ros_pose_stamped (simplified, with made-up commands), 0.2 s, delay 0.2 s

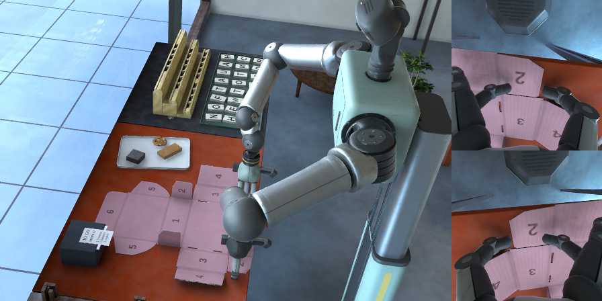R 357 -173 10, 1 8 -100, 0 100 8, 48, tips 0 -33 129, 23 103 129, 0 32 131, -23 103 129. L 360 154 9, 0 -8 -100, 0 100 -8, 47, tips 0 34 129, 23 -101 130, 0 -32 131, -23 -101 130. Base. Camera 367 1333 1344, 4 -80 -60, -99 -11 8
right_pose: {position: {x: 0.3569, y: -0.1727, z: 0.0103}, orientation: {x: 0.000, y: 0.999, z: 0.042, w: 0.005}}
right_gripper: {position: 0.0477}
right_thumb: {thumb_x: 0.0000, thumb_y: -0.0334, thumb_z: 0.1293}
right_index: {index_x: 0.0230, index_y: 0.1030, index_z: 0.1286}
right_middle: {middle_x: 0.0000, middle_y: 0.0320, middle_z: 0.1309}
right_ring: {ring_x: -0.0230, ring_y: 0.1030, ring_z: 0.1286}
left_pose: {position: {x: 0.3601, y: 0.1543, z: 0.0089}, orientation: {x: -0.001, y: 0.999, z: -0.040, w: 0.002}}
left_gripper: {position: 0.0475}
left_thumb: {thumb_x: 0.0000, thumb_y: 0.0336, thumb_z: 0.1287}
left_index: {index_x: 0.0230, index_y: -0.1014, index_z: 0.1303}
left_middle: {middle_x: 0.0000, middle_y: -0.0316, middle_z: 0.1308}
left_ring: {ring_x: -0.0230, ring_y: -0.1014, ring_z: 0.1303}
base: {forward: 0.0000, left: 0.0000, turn_left: 0.000}

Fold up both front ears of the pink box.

right_pose: {position: {x: 0.3575, y: -0.1714, z: -0.0020}, orientation: {x: 0.000, y: 0.999, z: 0.042, w: 0.004}}
right_gripper: {position: 0.0483}
right_thumb: {thumb_x: 0.0000, thumb_y: -0.0331, thumb_z: 0.1293}
right_index: {index_x: 0.0230, index_y: 0.1024, index_z: 0.1292}
right_middle: {middle_x: 0.0000, middle_y: 0.0323, middle_z: 0.1309}
right_ring: {ring_x: -0.0230, ring_y: 0.1025, ring_z: 0.1292}
left_pose: {position: {x: 0.3588, y: 0.1514, z: -0.0034}, orientation: {x: -0.001, y: 0.999, z: -0.040, w: 0.002}}
left_gripper: {position: 0.0474}
left_thumb: {thumb_x: 0.0000, thumb_y: 0.0337, thumb_z: 0.1287}
left_index: {index_x: 0.0230, index_y: -0.1029, index_z: 0.1289}
left_middle: {middle_x: 0.0000, middle_y: -0.0313, middle_z: 0.1308}
left_ring: {ring_x: -0.0230, ring_y: -0.1029, ring_z: 0.1289}
base: {forward: 0.0001, left: 0.0000, turn_left: 0.000}
